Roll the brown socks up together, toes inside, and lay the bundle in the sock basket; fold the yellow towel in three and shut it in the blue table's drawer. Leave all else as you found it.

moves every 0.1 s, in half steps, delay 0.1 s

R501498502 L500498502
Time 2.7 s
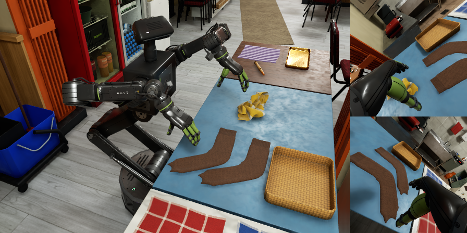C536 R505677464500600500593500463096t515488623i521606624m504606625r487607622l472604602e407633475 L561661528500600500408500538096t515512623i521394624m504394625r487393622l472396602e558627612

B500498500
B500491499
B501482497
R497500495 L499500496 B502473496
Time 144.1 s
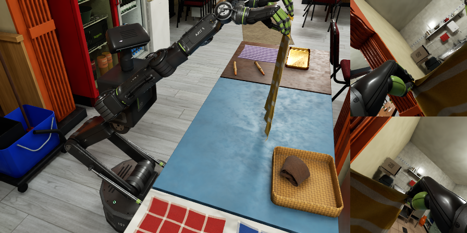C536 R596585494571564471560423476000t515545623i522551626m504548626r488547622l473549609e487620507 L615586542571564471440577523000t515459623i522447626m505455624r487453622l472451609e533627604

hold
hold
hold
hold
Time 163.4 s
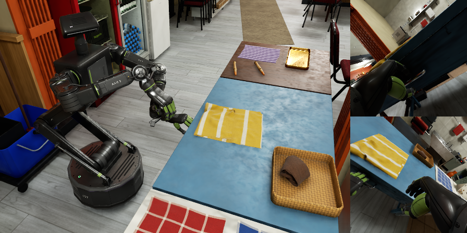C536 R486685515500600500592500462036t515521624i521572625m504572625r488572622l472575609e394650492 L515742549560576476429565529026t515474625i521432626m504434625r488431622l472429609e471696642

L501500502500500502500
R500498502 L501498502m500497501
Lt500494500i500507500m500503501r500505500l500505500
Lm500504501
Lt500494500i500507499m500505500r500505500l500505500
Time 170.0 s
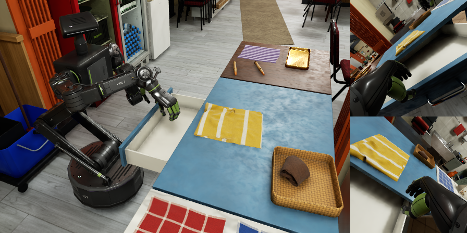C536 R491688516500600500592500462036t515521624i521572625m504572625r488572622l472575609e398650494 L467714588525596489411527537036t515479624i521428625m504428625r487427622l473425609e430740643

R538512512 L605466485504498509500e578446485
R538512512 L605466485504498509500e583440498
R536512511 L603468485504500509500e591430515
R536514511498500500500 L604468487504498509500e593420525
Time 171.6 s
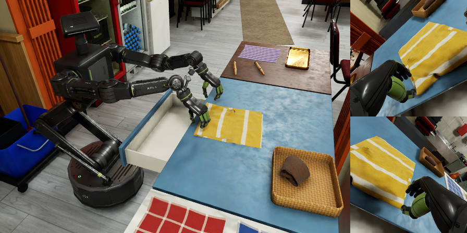C536 R525700518500600500593500462036t515521624i521572625m504572625r488572622l472575609e426658521 L545700572498600499408499539036t515479624i521428625m504428625r487427622l473425609e473677634

hold
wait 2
L500498502
hold
R496496499
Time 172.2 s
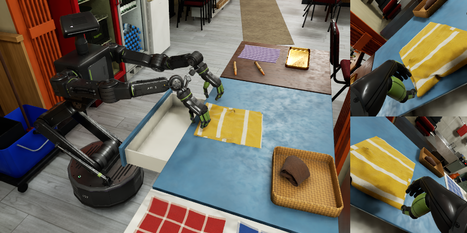C536 R525700518500600500593500462036t515521624i521572625m504572625r488572622l472575609e426658521 L546700572500600499408500538036t515479624i521428625m504428625r487427622l473425609e472677633

hold
R496498501
hold
hold
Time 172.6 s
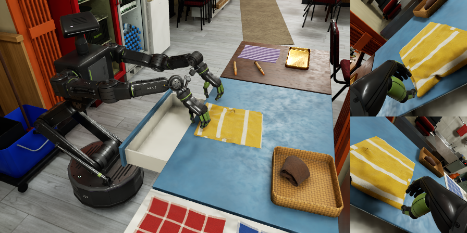C536 R525700518500600500593500462036t515521624i521572625m504572625r488572622l472575609e426658521 L546700572500600499408500538036t515479624i521428625m504428625r487427622l473425609e472677633

R505516505t500503500r500499500l500499500 L492516498t500498500i500501500m500501500r500501500l500501500
R514534512t501508499i500497500m500499500 L489534493500498498500t501490498i500505499m500503499
R516546512t500503499i500499500 L491546494t501495500i500502500m500501500
R512546509t500498500 L491544496t501488498i500506499m500503499
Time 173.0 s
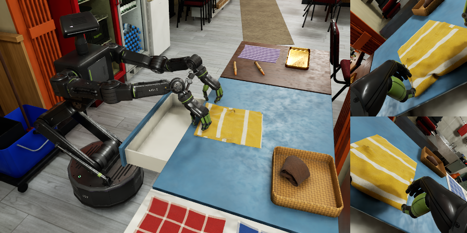C536 R526704519500600500593500462033t515524624i521572625m504572625r488572621l472574609e427661523 L545704571500600500407500538032t515477624i521429625m504429625r487428622l473426609e472680634

R505534505499500498500 L492532498t499505502i500498501m500499501
R499518504 L496518499t499506501
L498506501
R496500501
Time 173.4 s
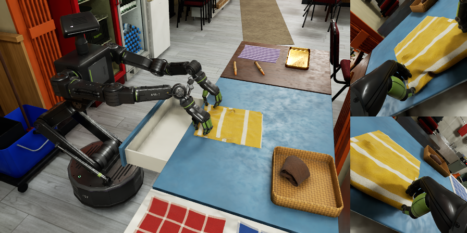C536 R529712520501600500593499462033t515523624i521571625m504571625r488572621l472574609e428665525 L544712570501600500407501537031t515476624i521430625m504429626r487428621l473426609e471685634

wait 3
Li500499500
L496498499t501501500
hold
L496498501
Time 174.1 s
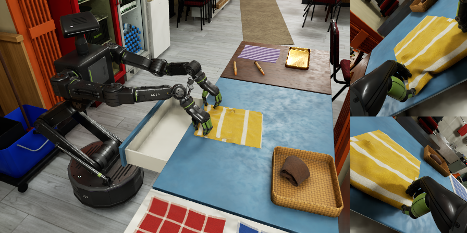C536 R529712520501600500593499462034t515523624i521571625m504571625r488572621l472574609e428665525 L544712570500600500407501537033t515477624i521429626m504429626r487428621l473426609e471685634

hold
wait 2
R498500501 L498500501
R498504501 L498504501
R496506501 L498506501t499500500
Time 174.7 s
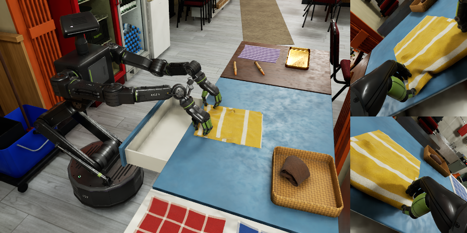C536 R529712520501600500593499462034t515523624i521571625m504571625r488572621l472574609e428665525 L544712570500600500407501537034t515477624i521429626m504429626r487428622l473426609e471685635

R496504501 L498506501
hold
R498502501m500501500 Lm500499500
Li499500500
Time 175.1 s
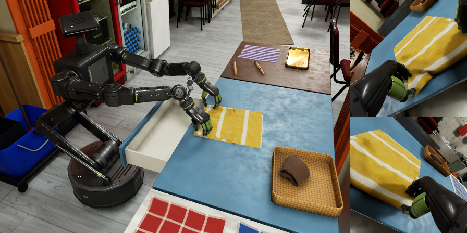C536 R528713520501600500593499462033t515523624i521571625m504571625r488572621l472574609e428666525 L544712570501600499407501537033t515477624i521429625m504430625r487428621l473426609e471686635

Rm500501501 Lm499498500
Lt500501501
Rt499499501
Rm499501501 Lm500498501
R498504500 L500506502
R498506500 Lt501501500i500501500m501498501
hold
Rt499498500 Lm501497501
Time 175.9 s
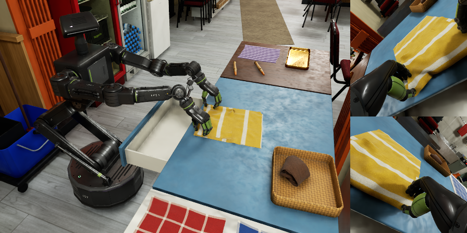C536 R528713520501600500593499462033t515523625i521571625m504571626r488572621l472574609e428666525 L544712570501600499407501537033t514477625i521429625m503429625r487428621l472426609e471686634

Rm500501500
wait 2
Rt500498500m501501500 Lt500501500m500497502
R498506500500500502500 Lt500502500
R498506500501500504500 L498508501t500502499m500496502
hold
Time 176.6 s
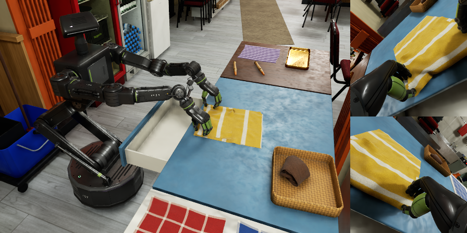C536 R528713520501600500593499462034t515523624i521571625m504571625r488572621l472574609e429666526 L544712570501600499407501537033t515478625i521429625m504430625r487428621l472426609e471686634

R498506501m500502501
hold
Lm500495501
L500506502t500501500m500495501
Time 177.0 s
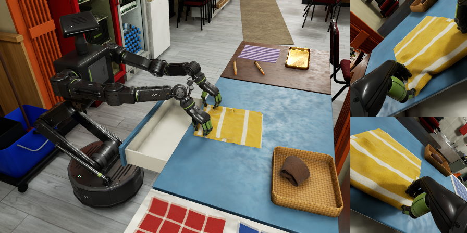C536 R528713520500600500593500462034t515522624i521571625m504571625r488572621l472574609e429666527 L544713570501600499407501537033t515478624i521430625m504430625r487428622l473426609e471686634

Ri499500501 Lt500501501i499499500
Lm500494502
Rt499499500 Li500498500
R496508499t500505500i500494500m500496501r500495500l501495500 Lt500497500i500504500m500502501r500505500l500505500
Lt500496500m500504500
Rt500505500i500493500m500495500r500495500l500495500 L500506502t500496500m500505500r500505500l500505500
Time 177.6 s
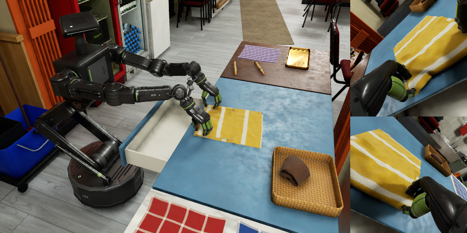C536 R529713520500600500593500462031t515523624i521569626m504570625r488569622l472571609e429666527 L544713570501600499407501537031t515476624i521431625m504430625r487430622l472428609e471686634

Rt500505500i500493500m500495500r500495500l500495500 Lt500496500i500505500m500505500r500505500l500505500
Rt500505500i500493500m500495500r500495500l500495500 Lt500496500i500505500m500504500r500505500l500505500
Rt500505500i500492499m500495500r500495500l500495500 Lt500496500i500505500m500505500r500505500l500505500
Rt500505500i500492499m500495500r500495500l500495500 Lt500501500i500505500m500505500r500505500l500505500
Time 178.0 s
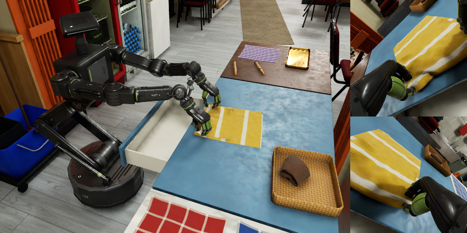C536 R529713520500600500593500462019t515529625i521563626m504563625r488563622l473565609e429666527 L544713570501600499407501537022t515473624i521436626m504435625r487437622l472435609e471686634

Rt500505500i500492499m500495500r500495500l500495500 L498508501i500506500m500505500r500505500l500505500
Rt500506500i500493500m500495500r500495500l500495500 Li500506500m500505500r500505500l500505500
Rt500506499i500493499m500495500r500495500l500494500 Li500506500m500505500r500505500l500505500
R498508501t500507499i500493499m500495500r500495500l500494500 Li500507499m500505500r500505500l500505500
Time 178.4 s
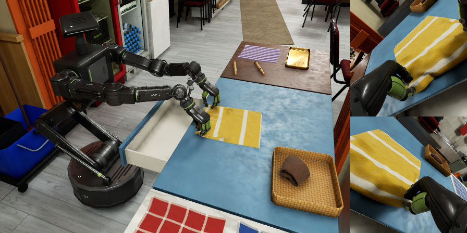C536 R529713520500600500593500462008t515533625i521556626m504557625r488557622l472559609e429666527 L544713570501600499407501537018t515474624i521442626m504441625r487443622l472441609e471686634

Rt500507499i500493498m500495500r500495500l500494500 Li500507499m500505500r500505500l500505500
Rt500504500i500494499m500495500r500495500l500494500 L497508503i500507499m500505500r500505500l501505500
Rt500501500i500495499m500495500r500495500l500495500 Lm500505500r500506500l501505500
Rt500501499m500494500r500495500 Li500505499m500505500l500505500
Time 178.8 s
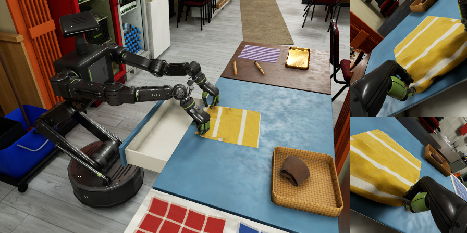C536 R529713520500600500593500462002t515535625i521551626m504552626r488551622l472551610e430666527 L544713570501600499407501537012t515475624i521449625m504446625r487449622l472447609e471686634

R496508501t500504499i500497499m500497500 Lm500505500
Rt502522493i499490496m500496497 Lm500505500l500502500
Rt504538483i498483492m500493495 Lt500488498i500503499m500502499
Rt506548473i497476487m501489493 Lt502471492i499512495m501505497
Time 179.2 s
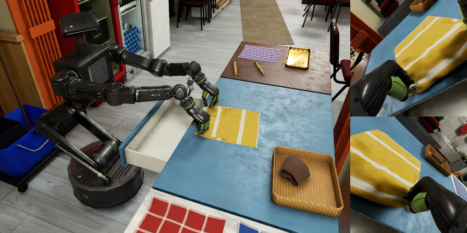C536 R529713520500600500593500462000t515535625i522549625m504549625r488547622l472549609e429666527 L544713570501600499407501537008t516475624i521453625m504451625r487453622l472451609e471686634

R498506500 L498506501t504458482i498520490m501509494
L500506502500500500500t505457478i496521488m501512494
Ri497475486 L500506500t504458477
R498508500 Li496522487m502511494
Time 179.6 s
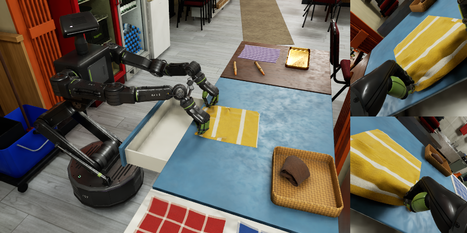C536 R528713520499600500593501462000t514538625i521550626m502549624r488547622l472549609e430666528 L544713570501600499407501537000t516467624i522454624m504453624r487453622l472451609e471686634

Rt507545474i497474486 Lt505458477m500513493
Rm503489494
Lt505458477m502512494
Rt507544473 L500508502
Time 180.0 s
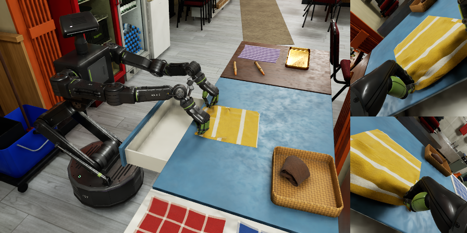C536 R528713520500600500593500462000t515539625i521551626m503549625r488547622l472549609e430666528 L544713570501600499407501537000t517466623i521453625m505453624r487453622l472451609e471686634

Rm501488493
Lt505458477
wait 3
R498508500
hold
hold
R496500501 L500500500500500500500
R494490500500500498500 L502490500500500498500
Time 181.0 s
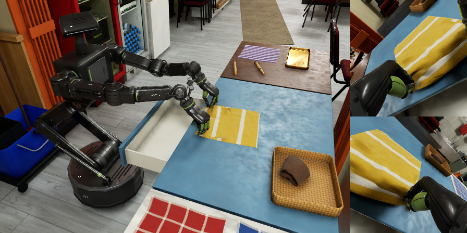C536 R528713520500600500593500462000t515540625i522551626m505549625r488547622l472549609e430666528 L544713570501600499407501538000t517465624i521452625m503454625r487453622l472451609e471686634

R491474502497500495500 L504474501499500496500
R489456503496500493500 L502458500498500493500
R486448505496500491500 L502448499496500493500
R489450503498500491500 L504450499496500493500
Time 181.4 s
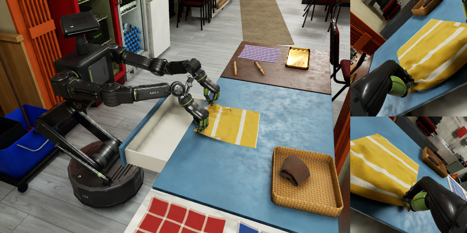C536 R527707520503600498593496462000t515540625i522551626m505550625r488547622l472549609e427663522 L545707570504600499407504538000t516460623i522449626m505461621r487453622l472451609e472684635

R491464504 L502462499
R493476502499500498500 L502478500499500496500
L500488500
R498494501 L500494502
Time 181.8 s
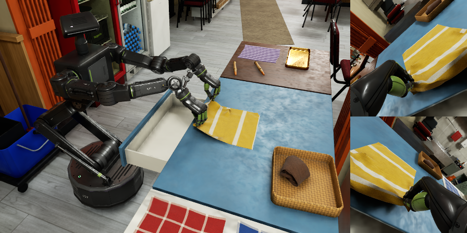C536 R526700521507600497592492462000t515540625i522551626m505549625r488547622l472549609e424660518 L546700570508600497408508538000t516460623i522449626m505461621r487453622l472451609e472681634

hold
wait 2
R498504501 L495504503
R498512501502500500500 L495510503501500502500
R496524501501502502500 L497520503503500505500
